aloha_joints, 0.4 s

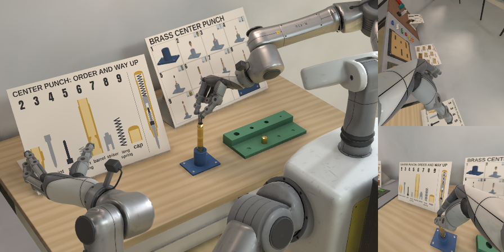R joints 104 63 -94 112 -107 31 -81, 592 -14 182, -2 64 -77, 100 4 1, 0, tips 16 37 134, 17 60 136, 7 47 73, -11 45 65. L joints -16 54 73 137 -115 66 -64, 398 492 362, 91 -40 7, -41 -90 12, 104, tips 9 10 133, 25 -112 135, 6 -113 135, -11 -113 131. Torso joints 641. Base. Camera -581 886 1072, 68 -50 -54, -60 -80 -1
[-0.280, 0.938, 1.269, 2.398, -2.008, 1.160, -1.113, 1.00, 0.009, 0.010, 0.133, 0.025, -0.112, 0.135, 0.006, -0.113, 0.135, -0.011, -0.113, 0.131, 1.811, 1.108, -1.639, 1.947, -1.863, 0.544, -1.421, 0.00, 0.016, 0.037, 0.134, 0.017, 0.060, 0.136, 0.007, 0.047, 0.073, -0.011, 0.045, 0.065, 0.641, 0.000, 0.000, 0.000]

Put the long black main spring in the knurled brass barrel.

[-0.281, 0.937, 1.269, 2.397, -2.009, 1.160, -1.113, 1.00, 0.009, 0.010, 0.133, 0.025, -0.112, 0.135, 0.006, -0.113, 0.135, -0.011, -0.113, 0.131, 1.769, 1.130, -1.637, 1.962, -1.926, 0.471, -1.358, 0.00, 0.016, 0.040, 0.133, 0.018, 0.056, 0.134, 0.007, 0.047, 0.073, -0.011, 0.044, 0.066, 0.641, 0.000, 0.000, 0.000]
